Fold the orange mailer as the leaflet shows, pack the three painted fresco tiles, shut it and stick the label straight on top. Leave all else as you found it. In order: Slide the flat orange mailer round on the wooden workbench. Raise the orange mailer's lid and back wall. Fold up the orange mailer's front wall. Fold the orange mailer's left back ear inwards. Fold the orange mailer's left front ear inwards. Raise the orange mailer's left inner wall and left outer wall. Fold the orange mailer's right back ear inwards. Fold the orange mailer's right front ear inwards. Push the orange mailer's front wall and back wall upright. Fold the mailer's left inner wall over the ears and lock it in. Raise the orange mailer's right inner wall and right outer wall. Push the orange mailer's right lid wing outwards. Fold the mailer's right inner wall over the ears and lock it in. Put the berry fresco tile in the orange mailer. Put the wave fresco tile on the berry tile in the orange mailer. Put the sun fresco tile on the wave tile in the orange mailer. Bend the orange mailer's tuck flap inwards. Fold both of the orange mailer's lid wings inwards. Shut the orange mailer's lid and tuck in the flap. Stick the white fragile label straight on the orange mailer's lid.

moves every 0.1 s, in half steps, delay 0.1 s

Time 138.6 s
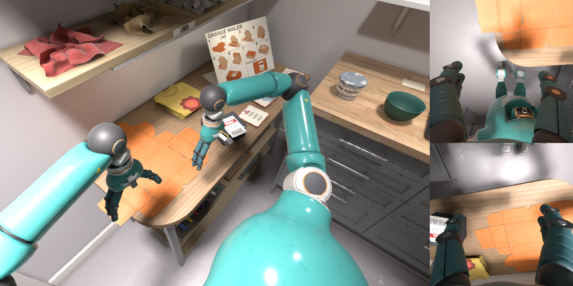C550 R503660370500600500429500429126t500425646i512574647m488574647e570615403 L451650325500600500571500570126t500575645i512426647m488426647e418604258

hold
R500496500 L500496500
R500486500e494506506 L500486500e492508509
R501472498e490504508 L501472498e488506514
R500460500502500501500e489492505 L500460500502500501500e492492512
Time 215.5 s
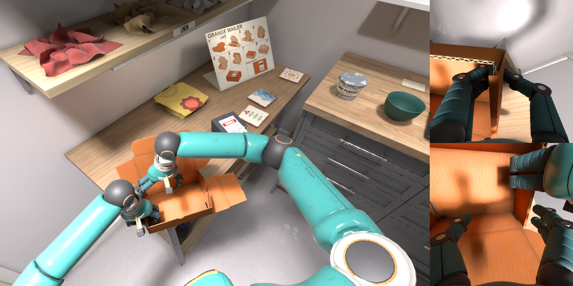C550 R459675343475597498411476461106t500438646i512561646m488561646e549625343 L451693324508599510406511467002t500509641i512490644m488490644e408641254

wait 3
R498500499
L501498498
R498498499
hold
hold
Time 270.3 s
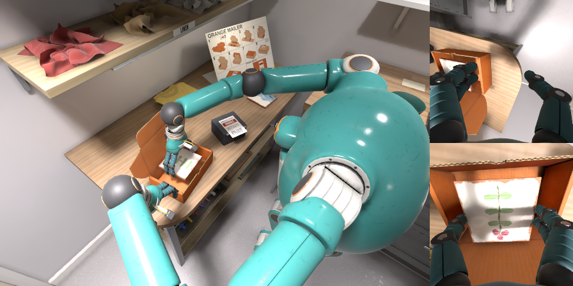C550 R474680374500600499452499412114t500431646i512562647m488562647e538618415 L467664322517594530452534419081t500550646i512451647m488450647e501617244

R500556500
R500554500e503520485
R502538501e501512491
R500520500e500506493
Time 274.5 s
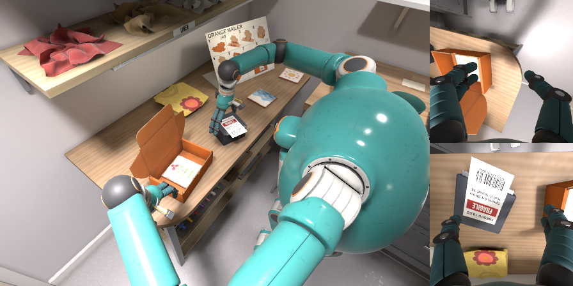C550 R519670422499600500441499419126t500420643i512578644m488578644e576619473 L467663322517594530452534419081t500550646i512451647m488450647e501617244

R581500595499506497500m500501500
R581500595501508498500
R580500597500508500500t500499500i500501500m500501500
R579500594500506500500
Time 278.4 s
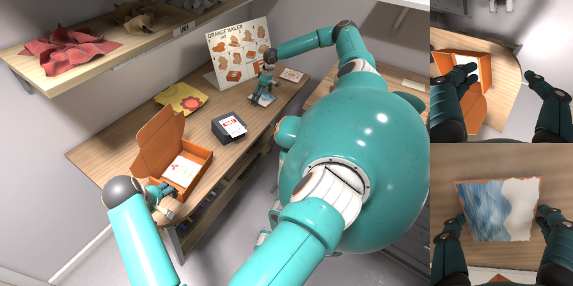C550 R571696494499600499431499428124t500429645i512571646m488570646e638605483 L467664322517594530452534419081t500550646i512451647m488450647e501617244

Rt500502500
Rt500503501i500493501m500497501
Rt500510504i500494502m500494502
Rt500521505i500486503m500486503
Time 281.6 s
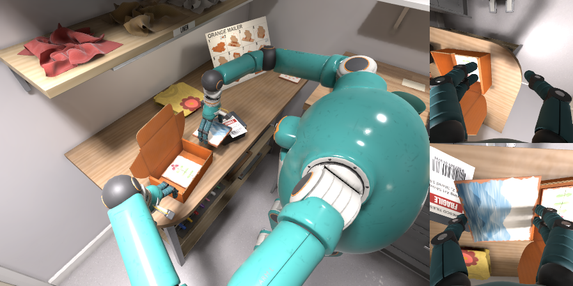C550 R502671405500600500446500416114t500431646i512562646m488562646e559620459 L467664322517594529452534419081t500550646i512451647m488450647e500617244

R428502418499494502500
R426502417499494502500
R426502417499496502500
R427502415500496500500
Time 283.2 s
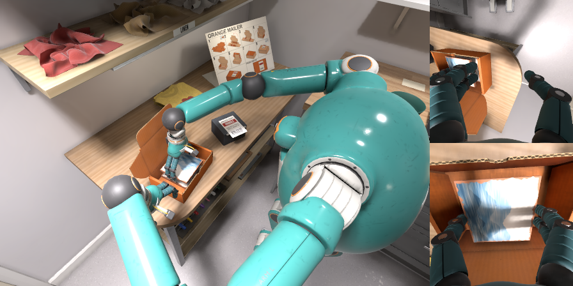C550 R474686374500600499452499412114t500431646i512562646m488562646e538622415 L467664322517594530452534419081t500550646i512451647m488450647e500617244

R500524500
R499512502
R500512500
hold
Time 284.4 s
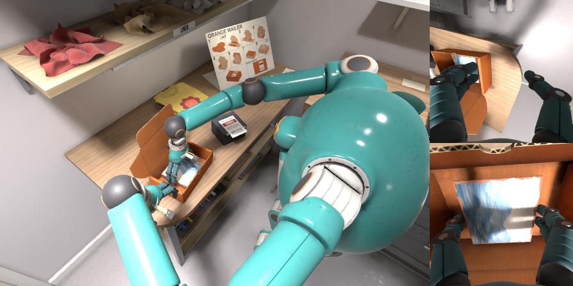C550 R474692374500600499452499412123t500427645i512566646m488567646e539626413 L467664322517594530452534419081t500550646i512451647m488450647e500617244

Rt500499500
Rm500501500
hold
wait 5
R500446500e494466513
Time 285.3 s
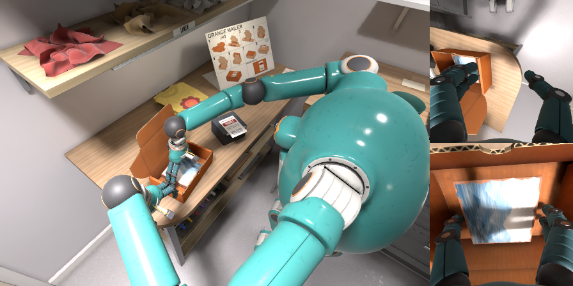C550 R474692374500600499452499412126t500423645i512576645m488576645e539626413 L467663322517594530452534419081t500550646i512451647m488450647e500617244

R504394505e492442530
R524392528e503450567
R552424552500502500500t500499499i500501500m500501500
R572456575
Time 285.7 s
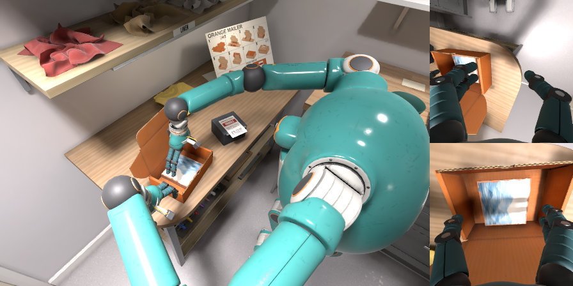C550 R478674378499600500452499413126t500423645i512576645m488576645e538617420 L467664322517594530452534419081t500550646i512451647m488450647e501617244

R585484588t500498499m500501499
R590498592499502497500
R590500592i500501499m500502499
R590500592501502498500e579504601
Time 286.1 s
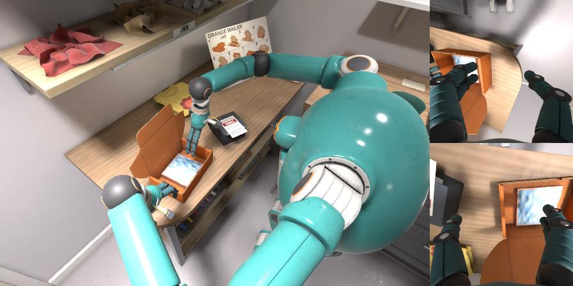C550 R494670394499600499451499413126t500421643i512577645m488577645e549619446 L467664322517594530452534419081t500550646i512451647m488450647e501617244

R590502592
R589502593499502497500
R588502595t500499500i500501500
R585502596501502498500
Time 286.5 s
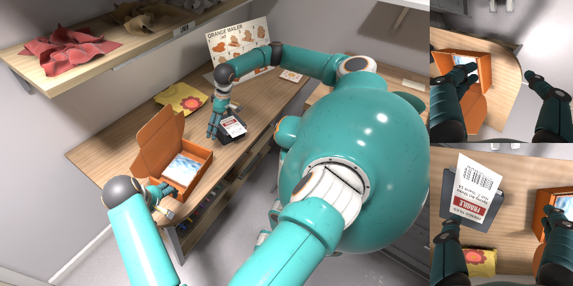C550 R515670417499600499449499414126t500421643i512578644m488579644e567620467 L467663322517594530452534419081t500550646i512451647m488450647e501617244

R585502596
R585500596
R586500594
R585500593501502498500
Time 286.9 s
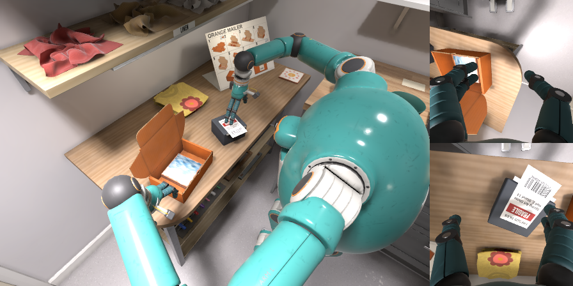C550 R534670438499600499449499414126t500420643i512579644m488579644e592617481 L467663322517594530452534419081t500550646i512451647m488450647e501617244

R585500593t500500499
R584500594e620444508
R584500594
R586500594501502498500
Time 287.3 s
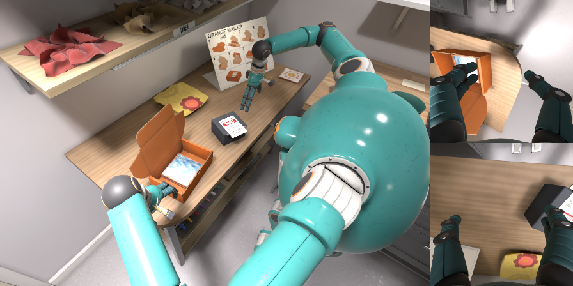C550 R552670459499600499448499415126t500420643i512579644m488579644e620608485 L467664322517594530452534419081t500550646i512451647m488450647e501617244

R586500594t500499500i500501499m500501499
R584500594
R584498594
R584498594
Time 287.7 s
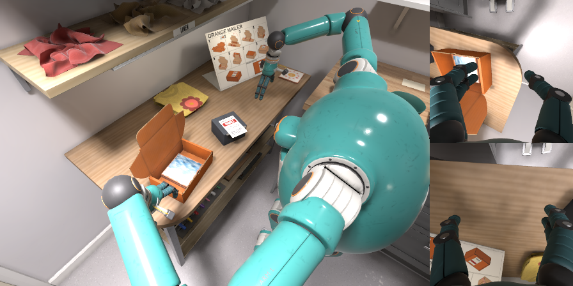C550 R568670477499600499447499415126t500419642i512579644m488579644e641593481 L467663322517594530452534419081t500550646i512451647m488450647e501617244

R585500593
R585500593499502497500
R584500594
R584500594
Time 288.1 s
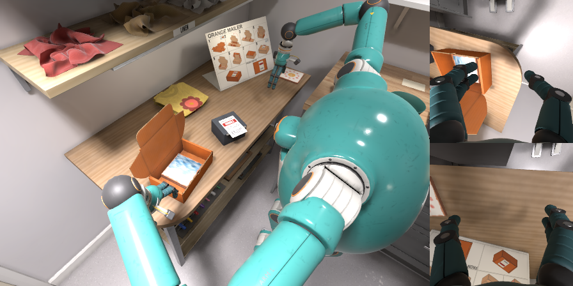C550 R589670500500600499445499416126t500419642i512580643m488580643e651581474 L467663322517594530452534419081t500550646i512451647m488450647e501617244

R585502593
R583508592
R583516592500500500500
R581524591
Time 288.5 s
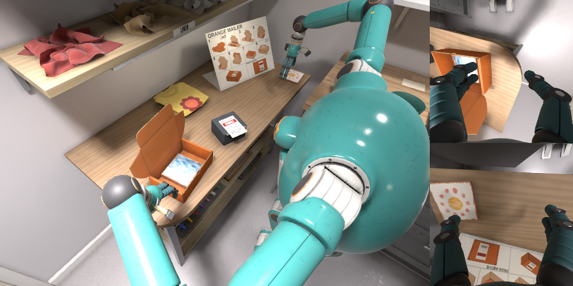C550 R607672521500600499445499416126t500419642i512580643m488580643e653579472 L467663322517594530452534419081t500550646i512451647m488450647e501617244

R581530591
R581532591
R577530586
R548518551
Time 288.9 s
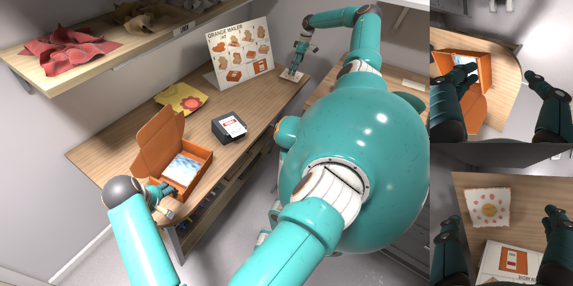C550 R623677539499600499445499416126t500419642i512580643m488580643e650588476 L467663322517594530452534419081t500550646i512451647m488450647e501617244

R515506517
hold
R500498500
R498504503500502500500
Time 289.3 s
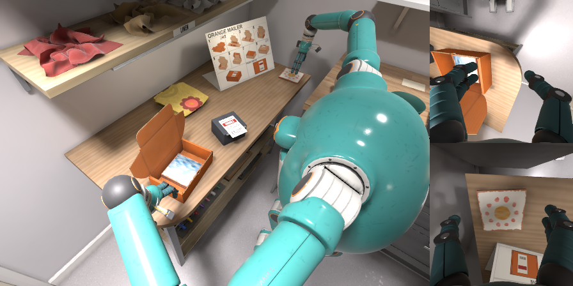C550 R629680546500600499445499416126t500419642i512580643m488580643e648594478 L467663322517594530452534419081t500550646i512451647m488450647e500617244

R487528516500504500500
R478556526500504500500
R481570521500504500500
R491566511e471548512
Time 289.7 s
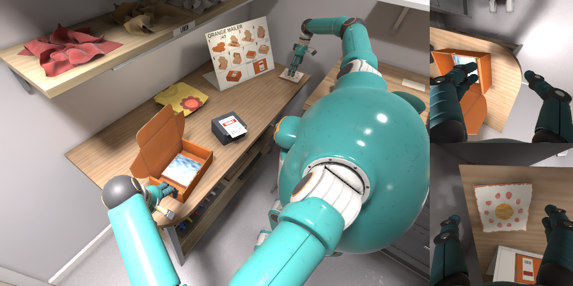C550 R626688549500600499443499418126t500419642i512580643m488580643e644602481 L467664322517594530452534419081t500550646i512451647m488450647e500617244

R498546503
R499526502
R500520500
R500516500
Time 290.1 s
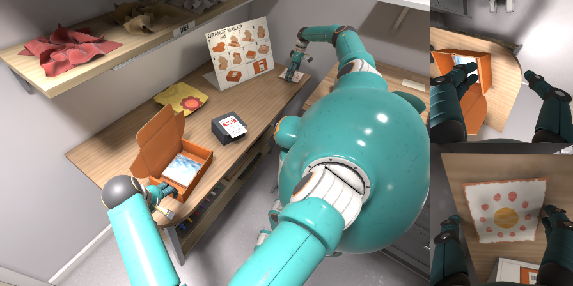C550 R625697550500600499443499418126t500419642i512580643m488580643e640610482 L467663322517594530452534419081t500550646i512451647m488450647e501617244

hold
Rt500500499
hold
hold
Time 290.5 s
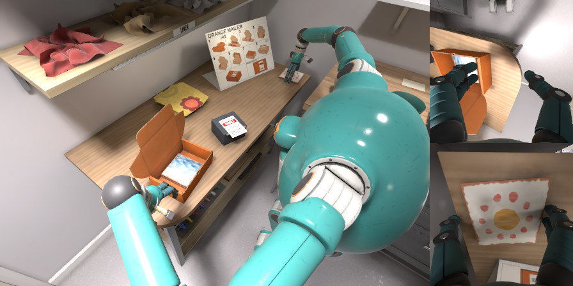C550 R625698550500600500443499418126t500419642i512581643m488580643e640611482 L467664322517594530452534419081t500550646i512451647m488450647e501617244

R500500500t500505503i500496502m500496502
R500494500t500511504i500488504m500489504
R500494500t500511504m500489504
Rt500508502m500491502
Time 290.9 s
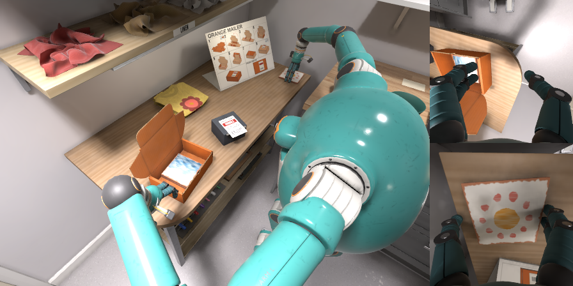C550 R625697550500600499443499418126t500425644i512574645m488575645e640610482 L467664322517594530452534419081t500550646i512451647m488450647e500617244

Ri500498501m500498501
Rt500503501
Rt500507500
Rt500510500
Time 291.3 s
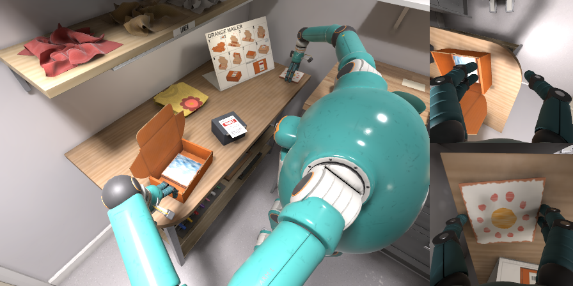C550 R625697550500600500443499418124t500430646i512571646m488572646e640610482 L467663322517594530452534419081t500550646i512451647m488450647e500617244

Rt500510500
R498500499t500506501i500498501m500498501
R498494499t500505503i500491503m500491503
R498486499t500515503i500482504m500482504
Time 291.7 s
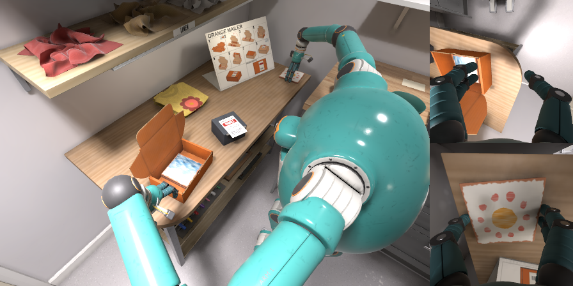C550 R625696550500600500443500418118t500437645i512572646m488572646e640610482 L467663322517594530452534419081t500550646i512451647m488450647e501617244

R500480500t500524503i500478504m500478504
R502470501i500481504m500481504
R498438496t500526502i500482503m500482503
R492402490
